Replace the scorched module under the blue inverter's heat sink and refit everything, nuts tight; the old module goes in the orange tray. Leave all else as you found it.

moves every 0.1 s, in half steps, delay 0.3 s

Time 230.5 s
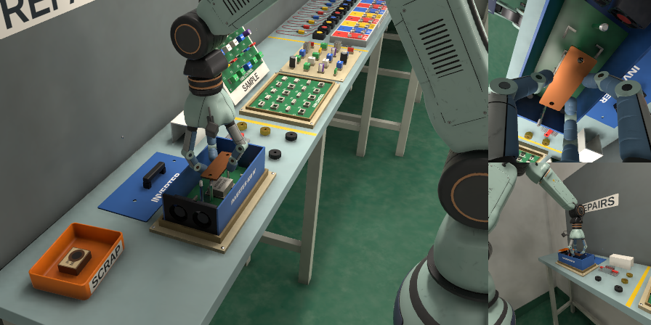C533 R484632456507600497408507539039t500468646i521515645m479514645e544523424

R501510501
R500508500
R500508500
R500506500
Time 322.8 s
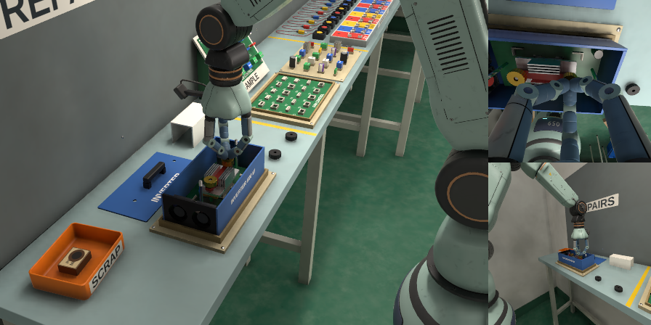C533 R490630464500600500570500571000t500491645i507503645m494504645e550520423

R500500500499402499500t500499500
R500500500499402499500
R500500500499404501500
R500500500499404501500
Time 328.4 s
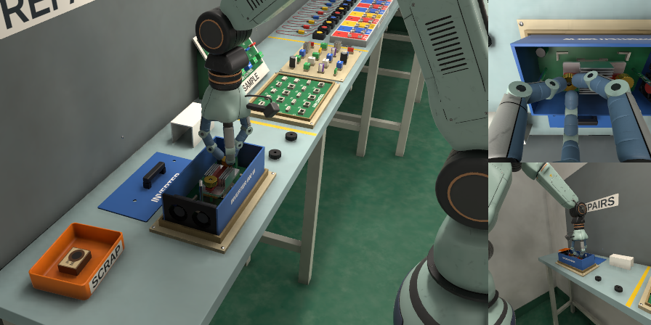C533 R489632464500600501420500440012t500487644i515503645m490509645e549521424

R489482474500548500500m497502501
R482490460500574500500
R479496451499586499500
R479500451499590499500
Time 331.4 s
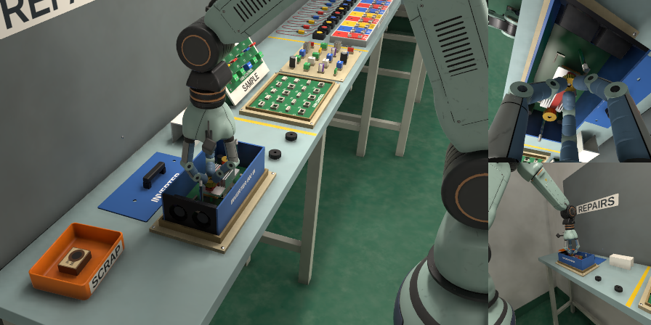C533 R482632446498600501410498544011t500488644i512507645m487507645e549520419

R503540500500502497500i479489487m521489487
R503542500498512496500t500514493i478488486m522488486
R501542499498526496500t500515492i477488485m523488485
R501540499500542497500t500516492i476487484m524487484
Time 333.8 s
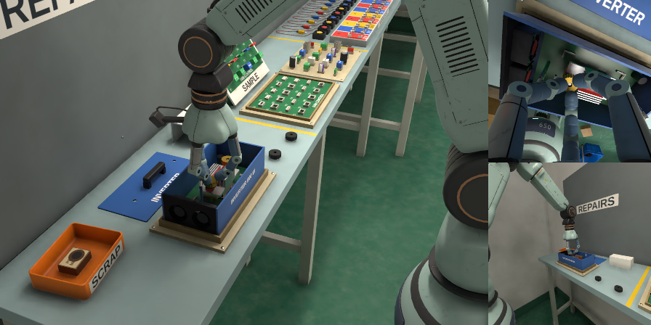C533 R482633446498600502553500585012t500488643i515504644m490509644e548520419

R499540501498522496500
R497540500498522496500
R496502502500496500500
hold
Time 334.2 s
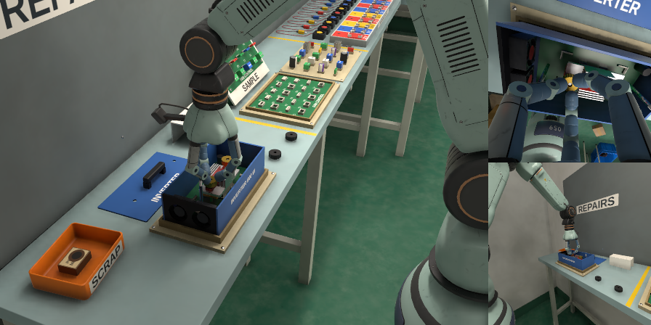C533 R483633446497600502564500577012t500488643i515504644m490509644e549520419

Rt500519489i471488480
hold
hold
R500502500t500518489
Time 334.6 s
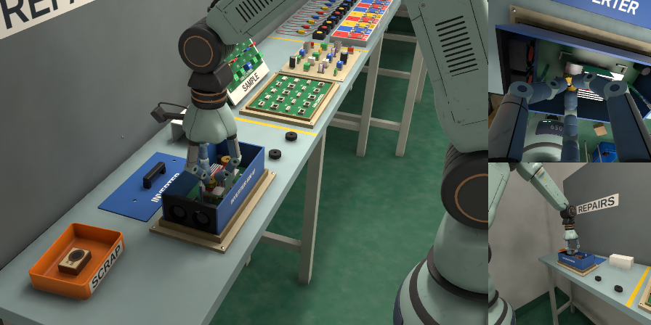C533 R482632446497600502564500577011t500488644i514504645m489509645e549519419

R500498500t500511494i480492488m517488488
R500492500t500499499i495501497m503496497
R500482500500498500500t500491502i505507501m493502501
R501474501500484500500t500489503i506508502m492503502
R503474506500464500500t500491503i509506503
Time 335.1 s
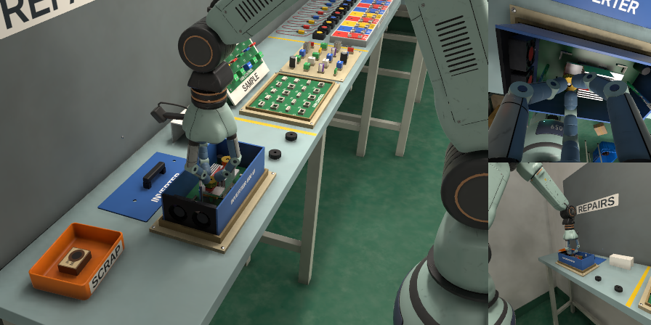C533 R482632446498600502564500577011t500488644i513504645m489508645e549519419

R505482512501434499500
R507488517501410499500
R508496518500398497500
R508500518500394497500
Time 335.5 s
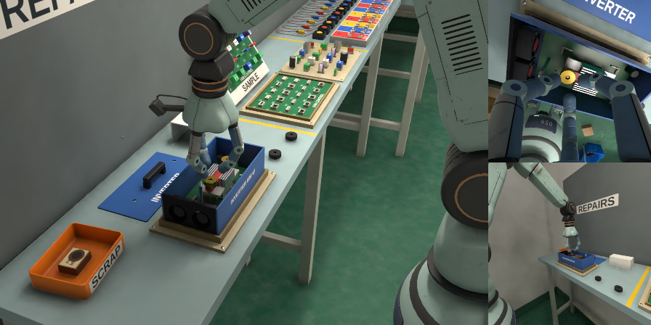C533 R483627447497600502547500588027t500478647i518511646m482511646e552518418

R507500519501392499500
R507500519501392499500
R507500519501392499500
R507500519501392499500
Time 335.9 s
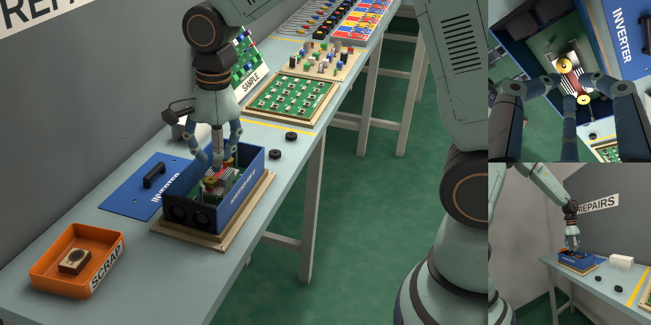C533 R484626451498600501473499596028t500478647i519511646m481511647e552518419

R508500518501392499500
R508502518501392499500
R508502518501392499500
R508500518500394497500
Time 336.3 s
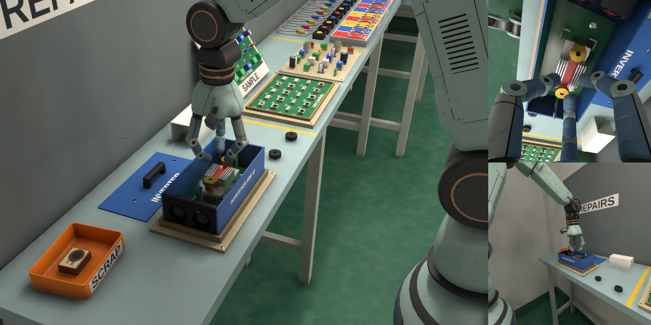C533 R486626455499600501411498546028t500478647i519511646m481511647e552518420

R508500518500392497500
R507502519499392499500
R508506518500396500500
R508510518500402500500
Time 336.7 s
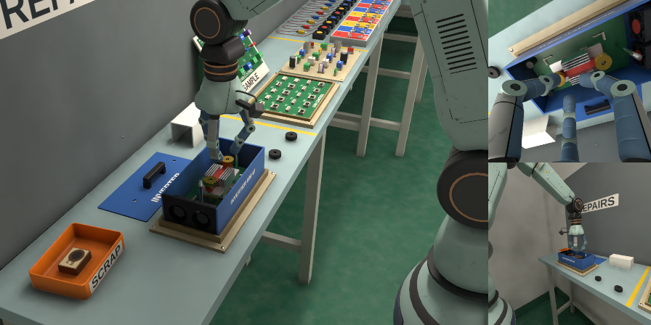C533 R488626459500600500405500468028t500478647i519511646m481511647e552519421

R505516512500428500500
R502522507500458500500
R503526503503480503500
R503524500504494504500t500506500i496498500m505497500
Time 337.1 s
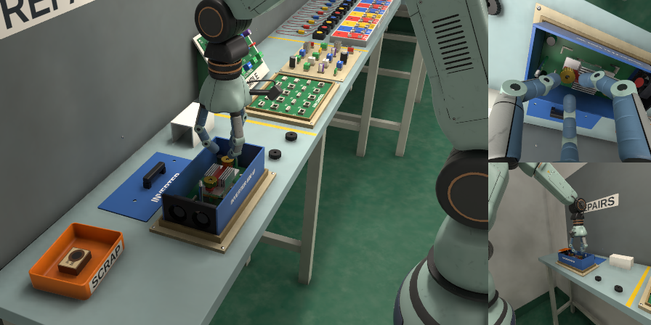C533 R489628463500600500452500412028t500478647i519511646m481511647e551519422

R501512499t500504499i497499499m503498498
Rt500509496i488493494m513492493
R500500500499500501500t500515492i480489489m520488488
R500500500t500510496i488493494m513493494
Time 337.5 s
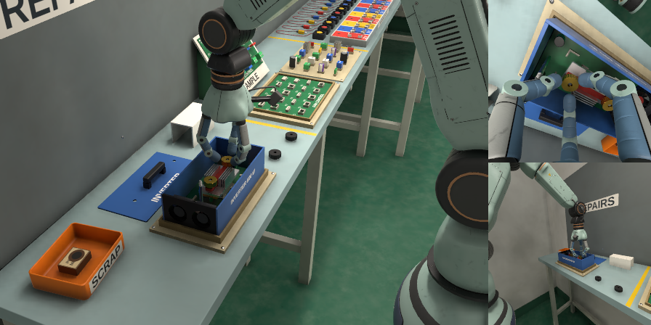C533 R490633464498600502464501407024t500481646i518510646m482510647e550520423

Rt500504499i491495496m510495496
Rt500505498i490495495m511494495
Rt500506497i489494494m512494493
Rt500507497i488494494m513493493
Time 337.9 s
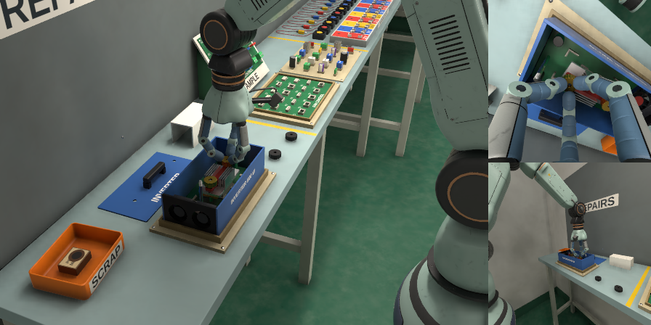C533 R490632463497600501464500407012t500488644i513507644m487507645e550520423

Rt500508496i487493493m514493492
Ri486492492m515492491
Rt500509495i485492491m516491490
Rt500510494i484491490m517491489
Rt500511494i483491489m518490488
R500510500
R499516501t500512493i481490488m520489487
R499524501t500513492i480489487m521489486
R499530501t500514492i479489486m522488485
R500536503
R500540503500502497500t500515491i478488485m524487484
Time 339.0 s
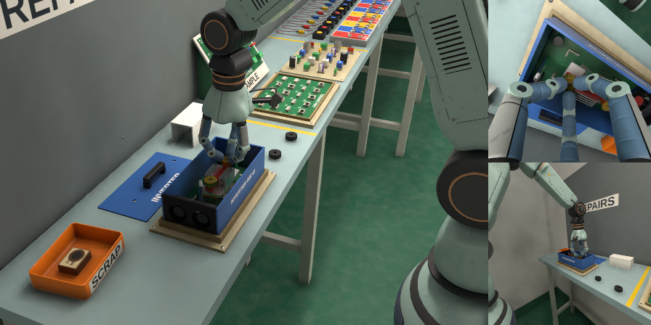C533 R490633463497600501465500407011t500488644i513507644m487507645e550520423

R499540501500514497500t500516491i477487484m525487483
R500540500499526499500
R501540501499538499500t500517490i474486483m526485482
R501540501497548497500
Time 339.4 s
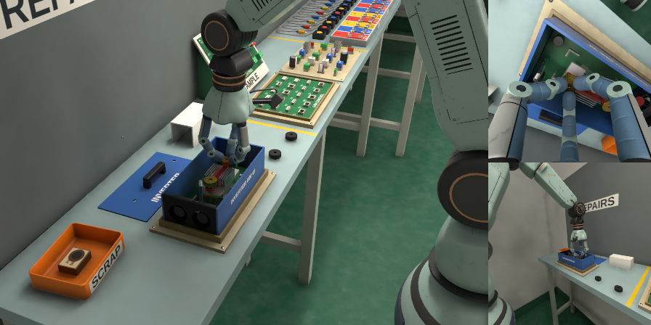C533 R490633463497600502463501407012t500488643i513507643m487507644e550520423

R503540500496552499500
R503540500497552500500
R503540500499552499500
R503540497497552497500
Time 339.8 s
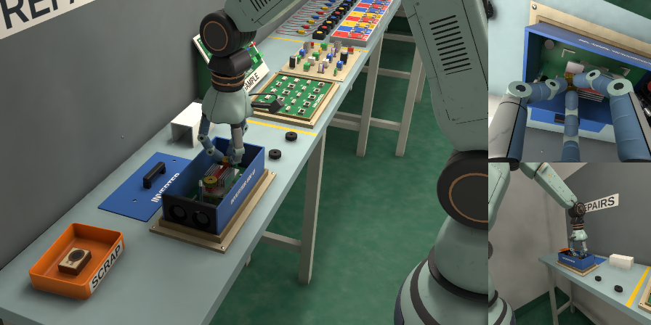C533 R489633464497600502438500422013t500488643i517504643m491510644e550520423

R503540497496552499500
R503540497497550500500
R501538496497540500500
R500538494497528500500
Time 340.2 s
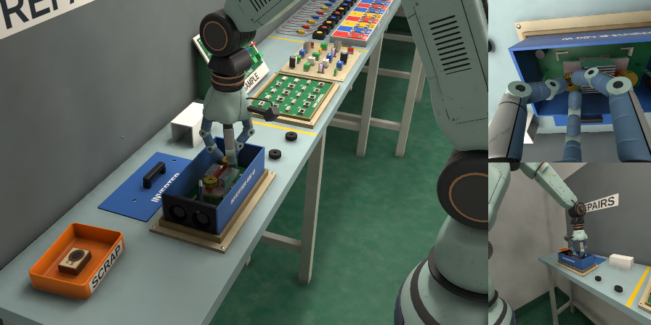C533 R489633464497600502414499450014t500488642i519500643m494513643e549520424

R500538494499520499500
R500536494499518499500
R500536494497518500500
R500536494497520500500
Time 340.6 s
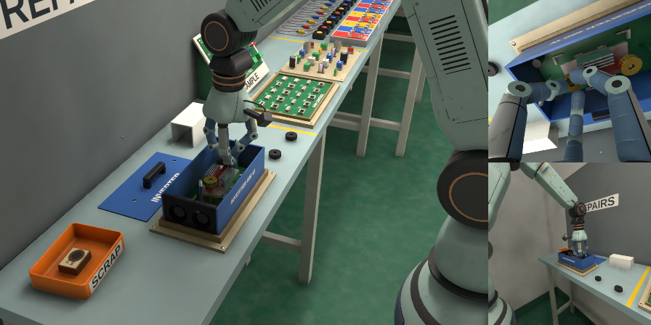C533 R490633464497600502404498473015t500490641i519498643m496516643e549520424

R498536493497534500500
R498536493497544500500
R497536492499538501500
R497534492499526501500
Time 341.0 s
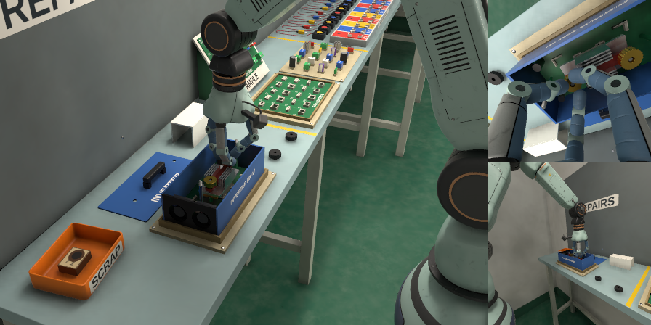C533 R490633465497600502401498487016t500490641i519496643m498517642e549520424

R495534490499520501500
R494534492500518500500
R493534493499518499500
R494534495497520500500
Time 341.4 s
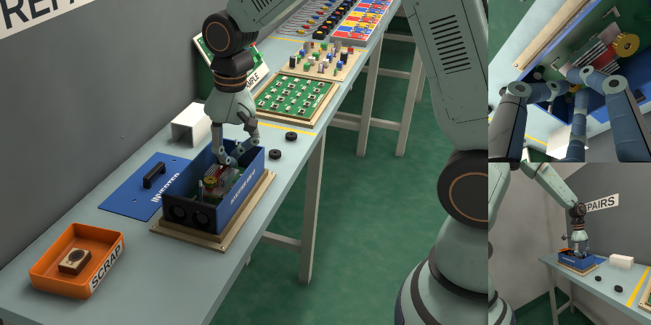C533 R491633464497600502401497510016t500491640i518494642m501519641e550520424

R491532495499524501500
R491532495499526501500t500512495i478503488
R490532493499518501500
hold
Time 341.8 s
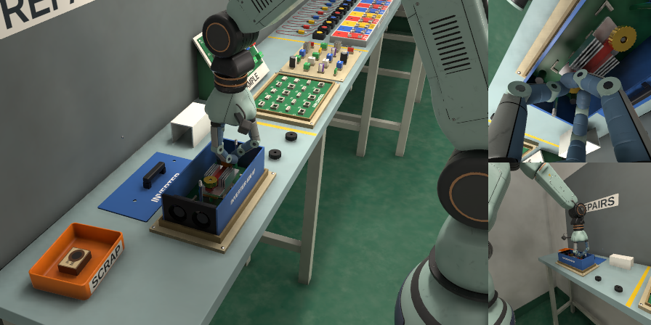C533 R491634464498600502403497524013t500492639i511490639m504520640e549520424

hold
hold
R487508494t500513495i480502489m508473487
R487490494t500509498i485505494m503477492
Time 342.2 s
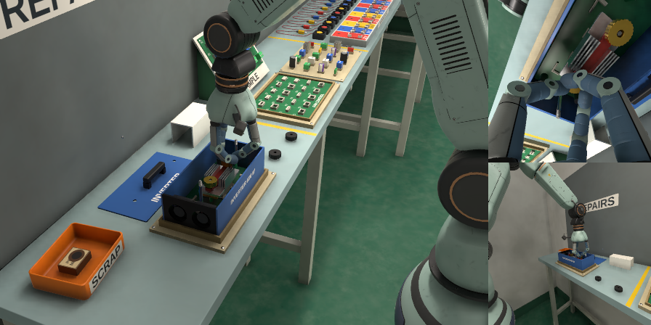C533 R491634464498600502406497533014t500491639i510490639m506521639e550520424

R488482495t500498503i497511502m490485501
R490478496t500491504i508516506m476503510
R494474495500502500500t500486505i509516506m476508511
R495472488m481505508
